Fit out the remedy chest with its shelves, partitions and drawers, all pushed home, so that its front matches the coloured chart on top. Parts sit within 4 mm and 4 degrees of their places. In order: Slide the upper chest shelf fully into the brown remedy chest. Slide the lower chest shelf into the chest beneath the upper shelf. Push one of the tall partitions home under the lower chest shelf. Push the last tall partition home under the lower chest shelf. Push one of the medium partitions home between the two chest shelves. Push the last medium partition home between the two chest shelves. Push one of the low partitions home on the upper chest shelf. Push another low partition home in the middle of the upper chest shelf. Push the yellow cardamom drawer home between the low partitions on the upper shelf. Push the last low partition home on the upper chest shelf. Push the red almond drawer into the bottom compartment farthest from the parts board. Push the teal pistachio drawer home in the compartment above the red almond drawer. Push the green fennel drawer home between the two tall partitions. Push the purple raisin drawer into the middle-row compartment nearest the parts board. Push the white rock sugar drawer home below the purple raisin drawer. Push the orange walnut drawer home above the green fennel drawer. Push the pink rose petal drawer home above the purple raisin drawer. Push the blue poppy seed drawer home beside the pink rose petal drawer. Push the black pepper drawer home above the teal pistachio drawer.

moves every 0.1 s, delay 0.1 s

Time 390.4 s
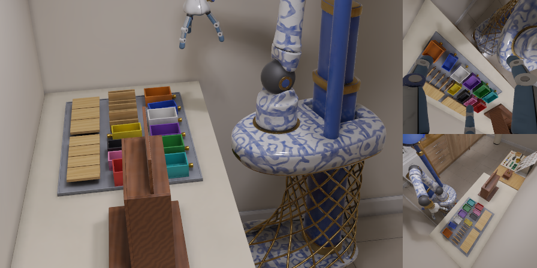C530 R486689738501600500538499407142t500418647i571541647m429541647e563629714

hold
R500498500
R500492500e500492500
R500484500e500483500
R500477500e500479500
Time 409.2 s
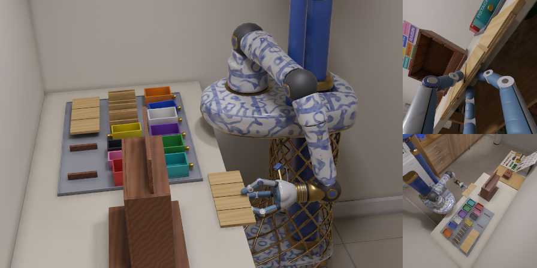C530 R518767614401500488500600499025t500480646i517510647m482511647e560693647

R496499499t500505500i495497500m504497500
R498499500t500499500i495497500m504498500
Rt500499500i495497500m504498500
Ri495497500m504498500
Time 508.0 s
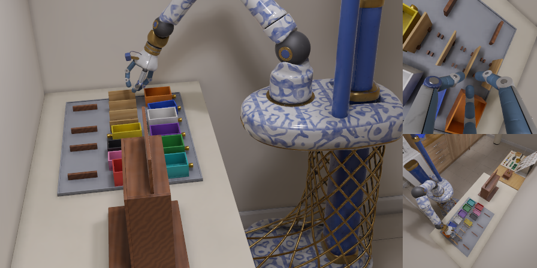C530 R424741759453588493486500599023t500481646i517510647m483510646e508632739

R488504533e495517516
R493510519e495515513
R497516510e496512510
R498511504e497508506
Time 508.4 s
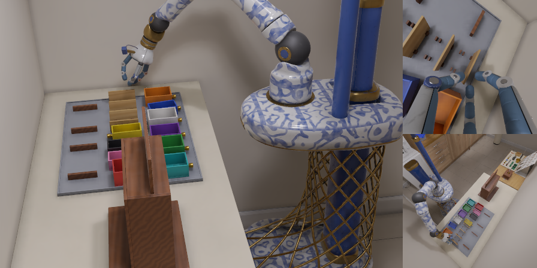C530 R420744772452587493486500599023t500481646i517510647m483510646e505640746

Re500502502
R501500500
hold
R500501500500500501500
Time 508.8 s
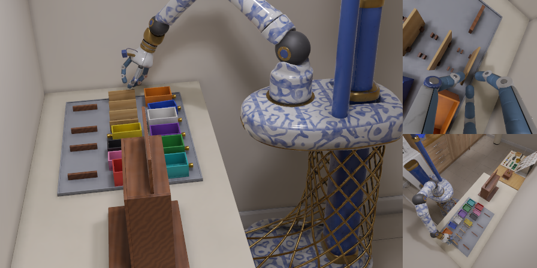C530 R420746772451587493486500599023t500481646i517510647m483510646e505640746

R500505499
R501509498
R500510498
R500510499t500502500i497498499m502499500
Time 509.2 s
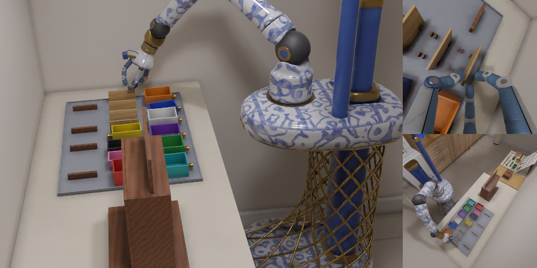C530 R420749772451587493486500599023t500481646i517510647m483510646e505642748

R501509500t500504500i495497499m504498500
R501508500i495497500
R500505500t500504500m504498500
R499502500t500504500i496498500m504498500
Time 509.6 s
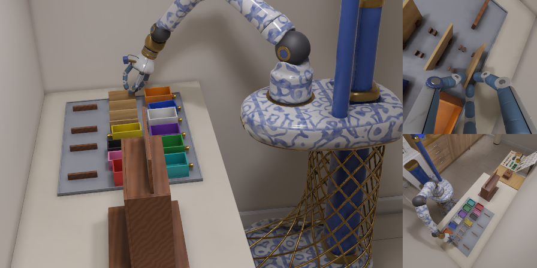C530 R420753772451587493486500599015t500484646i513507646m486508646e504644749

R500501500t500504500i496497500m504498500
Rt500504500i496497500m504497500
R500500500499500500500t500499500i496497500m504497500
Ri495497500m504497500
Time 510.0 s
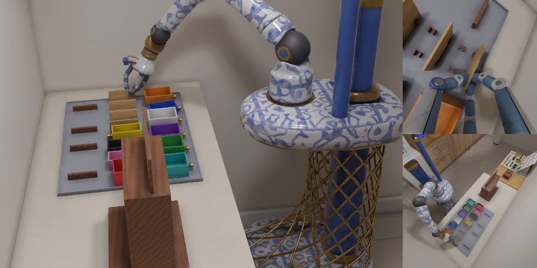C530 R420753772451587493486500599009t500487647i510506647m489506647e504644749

Rt500505498i494496497m505497497
Rt500515493i486491490m513492491
Rt500523487i478487481m521487482
Rt500523486i477485479m523485481
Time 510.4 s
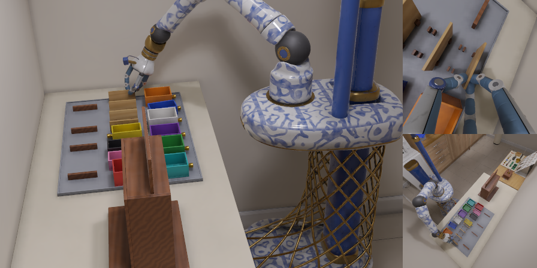C530 R420753772451587492486501599002t500488646i506504646m494505645e504644749

R500498500m523486481
R501489499i478484481
R502478497
R505468489i479484481
